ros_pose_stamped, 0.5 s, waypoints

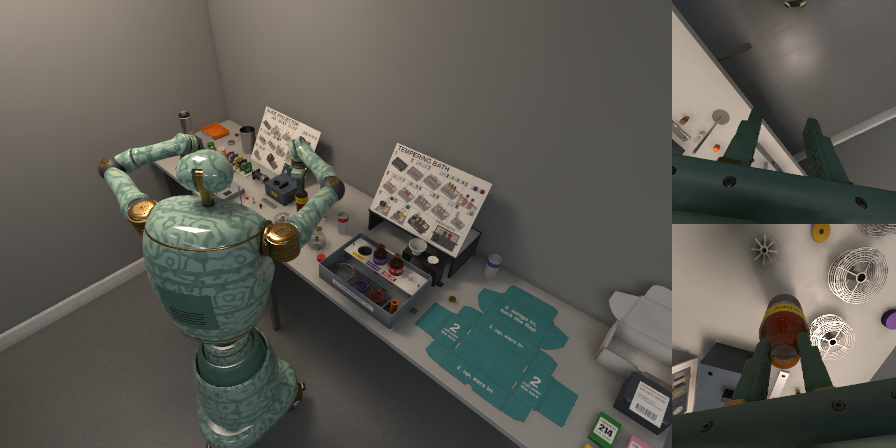R 605 -127 961, 0 1 -100, -100 -3 -1, 28. L 399 250 1034, 0 1 -100, -26 97 1, 41. Base. Camera -765 -623 2008, 73 18 -65, 24 -97 0
right_pose: {position: {x: 0.6053, y: -0.1272, z: 0.9610}, orientation: {x: -0.719, y: 0.695, z: 0.001, w: 0.004}}
right_gripper: {position: 0.0275}
left_pose: {position: {x: 0.3992, y: 0.2496, z: 1.0337}, orientation: {x: -0.130, y: 0.991, z: 0.004, w: 0.000}}
left_gripper: {position: 0.0413}
base: {forward: 0.0000, left: 0.0000, turn_left: 0.000}

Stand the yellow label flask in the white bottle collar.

right_pose: {position: {x: 0.5291, y: -0.1989, z: 1.0163}, orientation: {x: -0.716, y: 0.698, z: 0.001, w: 0.003}}
right_gripper: {position: 0.0216}
left_pose: {position: {x: 0.3987, y: 0.2493, z: 1.0339}, orientation: {x: -0.130, y: 0.991, z: 0.004, w: 0.000}}
base: {forward: -0.0001, left: 0.0000, turn_left: 0.000}
